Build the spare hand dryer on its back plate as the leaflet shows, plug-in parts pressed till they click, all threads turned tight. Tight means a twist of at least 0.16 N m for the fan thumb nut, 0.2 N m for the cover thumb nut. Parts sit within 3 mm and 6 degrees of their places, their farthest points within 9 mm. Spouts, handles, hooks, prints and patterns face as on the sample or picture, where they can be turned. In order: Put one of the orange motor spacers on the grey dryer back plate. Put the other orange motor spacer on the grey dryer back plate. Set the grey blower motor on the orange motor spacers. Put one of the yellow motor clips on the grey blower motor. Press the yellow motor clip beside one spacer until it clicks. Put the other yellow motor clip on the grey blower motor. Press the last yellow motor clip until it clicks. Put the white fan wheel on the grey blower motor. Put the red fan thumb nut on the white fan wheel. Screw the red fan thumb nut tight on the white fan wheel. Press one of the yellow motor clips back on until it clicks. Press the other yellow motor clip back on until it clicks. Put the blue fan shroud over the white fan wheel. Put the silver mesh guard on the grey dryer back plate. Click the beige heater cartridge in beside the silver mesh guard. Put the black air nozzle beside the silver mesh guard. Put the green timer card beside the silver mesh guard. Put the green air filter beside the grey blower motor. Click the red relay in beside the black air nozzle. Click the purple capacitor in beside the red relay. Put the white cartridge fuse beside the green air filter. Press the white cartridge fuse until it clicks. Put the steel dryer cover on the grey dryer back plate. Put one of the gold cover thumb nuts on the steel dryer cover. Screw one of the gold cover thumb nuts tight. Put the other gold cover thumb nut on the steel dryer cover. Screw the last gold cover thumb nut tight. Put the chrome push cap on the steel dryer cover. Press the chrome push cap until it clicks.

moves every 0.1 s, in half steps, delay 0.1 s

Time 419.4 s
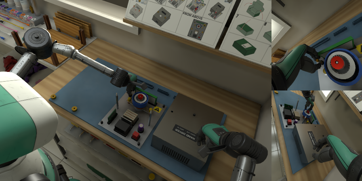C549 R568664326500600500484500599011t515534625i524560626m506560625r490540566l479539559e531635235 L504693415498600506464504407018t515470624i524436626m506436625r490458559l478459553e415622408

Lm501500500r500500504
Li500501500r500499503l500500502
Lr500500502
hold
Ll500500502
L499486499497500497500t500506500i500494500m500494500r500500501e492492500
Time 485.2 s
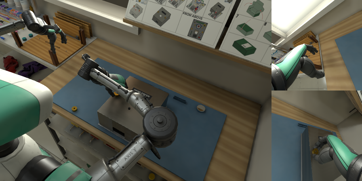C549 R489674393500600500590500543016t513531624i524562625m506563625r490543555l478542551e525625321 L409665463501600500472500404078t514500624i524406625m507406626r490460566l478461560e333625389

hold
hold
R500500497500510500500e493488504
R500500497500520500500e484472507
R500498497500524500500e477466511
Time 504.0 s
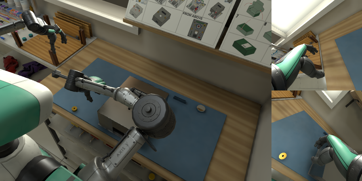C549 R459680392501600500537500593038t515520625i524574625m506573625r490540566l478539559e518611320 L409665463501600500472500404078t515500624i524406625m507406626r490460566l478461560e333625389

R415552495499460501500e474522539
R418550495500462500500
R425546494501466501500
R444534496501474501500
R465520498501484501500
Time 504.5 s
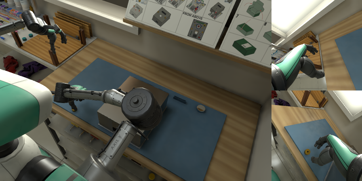C549 R440692390500600500506500600038t515520625i524574625m506573625r490540566l478539559e511617330 L409665463501600500472500404078t514500624i524406625m507406626r490460566l478461560e333624389

R484508498
hold
R500500500500498500500
R500500500
hold
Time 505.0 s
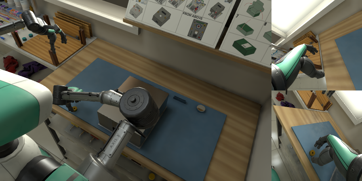C549 R437694390500600500502500600038t515520625i524574625m506573625r490540566l478539559e510618331 L409665463501600500472500404078t515500624i524406625m507406626r490460566l478461560e333624389

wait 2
R501506499
R501512499
R501518499
R500520500500502500500
R500520500
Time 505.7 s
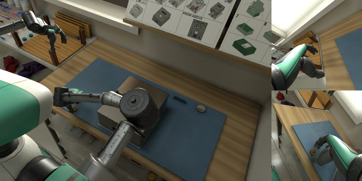C549 R438697390500600500502500600038t515520625i524574625m506573625r490540566l478539559e510619331 L409665463501600500472500404078t515500624i524406625m507406626r490460566l478461560e333624389

R500518497
hold
R500502500
Re497494500
Rt500506500i500495500m500495500
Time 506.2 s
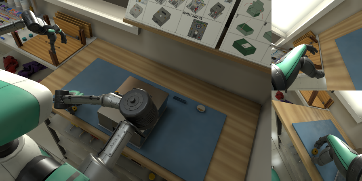C549 R438700390500600500503500600038t515520625i524574625m506573625r490540566l478539559e510621332 L409665463501600500472500404078t515500624i524406625m507406626r490460566l478461560e333624389

hold
Rt500506500i500495500m500495500
Rt500505500i500495500m500495500
Rt500505500i500495500m500495500
Rt500505500i500495500m500495500
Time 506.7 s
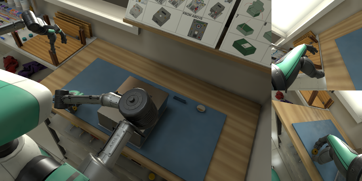C549 R438700390500600500503500600023t515528625i524566625m506566625r490540566l478539559e510621332 L409665463501600500472500404078t515500624i524406625m507406626r490460566l478461560e333624389

Rt500505500i500495500m500495500
Rt500501500i500499500m500499500
Rt501507498i499497499m500498499
Rt501513496i499495498m500496497r500500497l501501498
Rt501516495i499493498m500493497l501501497
Rr500500497
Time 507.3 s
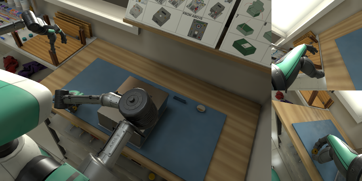C549 R438700390500600500503500600018t515531624i524564626m506563625r490540564l479539558e510621332 L409665463501600500472500404078t515500624i524406625m507406626r490460566l478461560e333624389

Ri499491498r500500497l501501498
Rr500500497l501501498
Rl500500498
Rr500500497l500500498
hold
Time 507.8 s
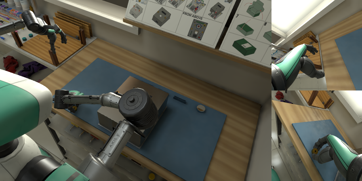C549 R438700390500600500503500600017t515531624i524564626m506563625r490540560l479540554e510621332 L409665463501600500472500404078t515500624i524406625m507406626r490460566l478461560e333624389

R500492500r500501497l500501498
R500480500
R513462496
R537448490500502500500r500501499l500501498
R563438485500504500500e550470445
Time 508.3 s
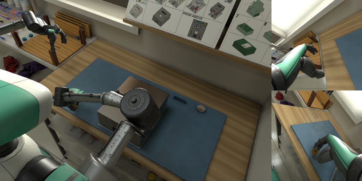C549 R441693390500600500504500600017t515531624i524564626m506563625r490541557l478541552e513618328 L409665463501600500472500404078t514500624i524406625m507406626r490460566l478461560e333624389

R580436482499504501500e558466428
R590438481499504501500t502514496i498491497r499501499
R592438481500504500500
R593442478500506500500
R595442478499506499500e546492412
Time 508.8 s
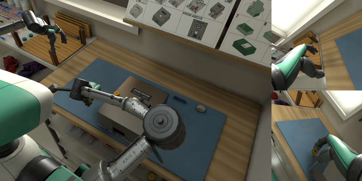C549 R461678385499600500507500600017t515531624i524564626m506563625r490542556l478542551e526613312 L409664463501600500472500404078t514500624i524406625m507406626r490460566l478461560e333625389

R598448479499506499500
R601456479499506499500
R602464477
R605472477500506500500
R607482476500506500500e522526421
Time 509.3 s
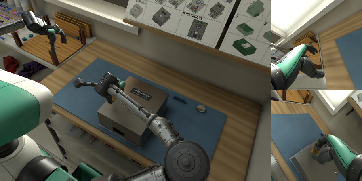C549 R490666378499600500513500599017t515531624i524564626m506563625r490542556l478542551e538617285 L409665463501600500472500404078t515500624i524406625m507406626r490460566l478461560e333625389

R610490476499506499500e516526427
R610494476499506499500e513532432
R608498477500506500500e510536438
R602502477500506500500e506532448
R591504480499506499500e502524459
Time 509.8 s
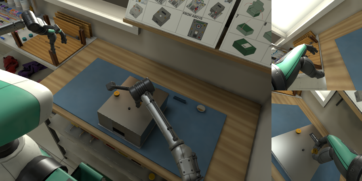C549 R518665372499600500518500598017t515531624i524564626m506563625r490542556l478542551e541625268 L410665463501600500472500404078t515500624i524406625m507406626r490460566l478461560e333625389

R565508485e501516472
R534518492
R510518499
R500512500
hold
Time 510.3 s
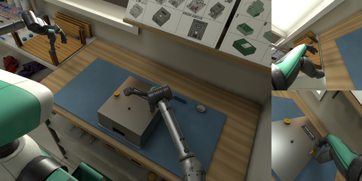C549 R527669370500600500519500598017t515531624i524564626m506563625r490542556l478542551e541628264 L409665463501600500472500404078t515500624i524406625m507406626r490460566l478461560e333625389

hold
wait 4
R499500499
R494500497
R493502496t500514496r500501500
R494502497
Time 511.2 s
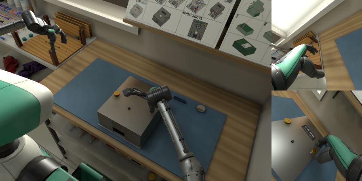C549 R526669370500600500519500598017t515531624i524564626m506563625r490542556l478542551e541628264 L409665463501600500472500404078t515500624i524406625m507406626r490460566l478461560e333625389

R499504499
R501504501
R503504500
R503504500
R500506500
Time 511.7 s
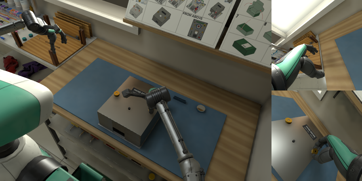C549 R526670370500600500519500598017t515531624i524564626m506563625r490543556l478542551e542629263 L409665463501600500472500404078t515500624i524406625m507406626r490460566l478461560e333625389

hold
R499502499
hold
R500500500
hold
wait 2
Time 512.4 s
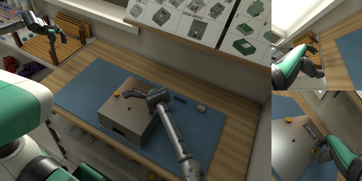C549 R526671370500600500519500598017t515531624i524564626m506563625r490543556l478542551e542629264 L409665463501600500472500404078t514500624i524406625m507406626r490460566l478461560e333625389

R499502499
R499506499
R499508499
R500508500
hold
Rt502515495
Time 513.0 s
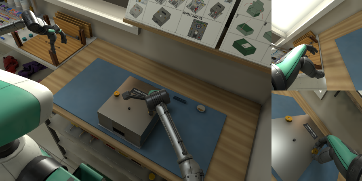C549 R526673370500600500519500598017t514531624i524563625m506563625r490543556l478542551e542629263 L409664463501600500472500404078t515500624i524406625m507406626r490460566l478461560e333625389

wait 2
Rt501508498i500496499m500497499
Rt500500501i500500501m500499500
Rt500499500i500501500m500501500
R499498499t500499500i500502500m500502500
Rt500498499i500502499m500503499
R500498500t500497500i500503500m500503500
R500502506t500492500i500508500m500509500r500498503l500499503
R500504511t501490500i500510500m500511500r500499503
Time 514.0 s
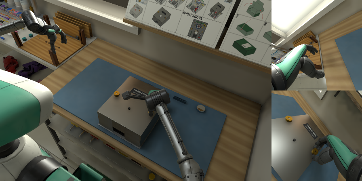C549 R526673370500600500519500598027t514526625i524568626m506568625r490543557l478542551e542629264 L409664463501600500472500404078t515500624i524406625m507406626r490460566l478461560e333625389

Rm500509500r500498507l501498506
Rl501499503
Rr500500504l500500502
Rr500500502l500500502
Rr500500502
hold
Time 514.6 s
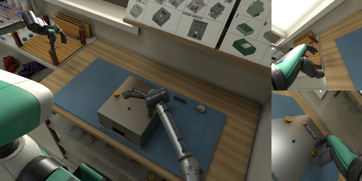C549 R526673371500600500519500598044t515517624i524576625m506577625r490541565l478540558e542629265 L409665463501600500472500404078t515500624i524406625m507406626r490460566l478461560e333625389

Rl501500502
Rr500499501
hold
Rl500499501
R497500503
R488498517
R479498533501500501500
R486498543
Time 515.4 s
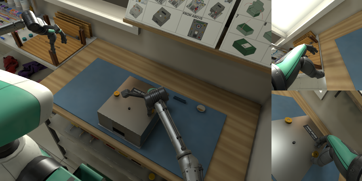C549 R524673374500600500519500598045t515516624i524576625m506577625r490540566l478539560e542628269 L409664462501600500472500404078t515500624i524406625m507406626r490460566l478461560e333625389

R502498542
R522500532
R536500518t497504500e498494510
R541500497
R539500477t491503499
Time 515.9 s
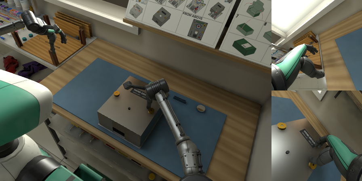C549 R528673381499600500520500598040t521521624i524576625m506577625r490540566l478539560e542626274 L409665463501600500472500404078t515500624i524406625m507406626r490460566l478461560e333625389

R524502461t491498500
R503504456t492493500
R478502463t496491501
R464500479t499492501
R460498502t502496500
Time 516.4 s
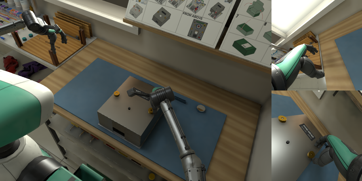C549 R528673373499600501520500598044t510517624i524576625m506577625r490540566l478539560e542629266 L410664462501600500472500404078t515500624i524406625m507406626r490460566l478461560e334625389

R467500520t504499500
R482500533t505502500
R502500540t504504500
R522500532t502506500e498488524
R536500518t500507500
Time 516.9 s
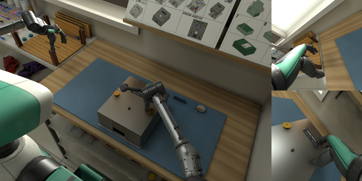C549 R525673380499600500519500598048t519513625i524576625m506577625r490540566l478539560e542626274 L409665463501600500472500404078t515500624i524406625m507406626r490460566l478461560e333625389

R542500498t497507500
R540502478t492505499
R525502462t491500500
R504504455t491494500
R480502461t495490501
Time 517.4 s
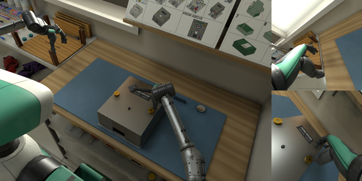C549 R531673377499600500520500598034t514527623i524576625m506577625r490540566l478539560e542627270 L410665463501600500472500404078t515500624i524406625m507406626r490460566l478461560e333625389

R464502476t498488501
R459500500t502490501
R464500520t505494501
R482500533t504498501
R502500540t504502500
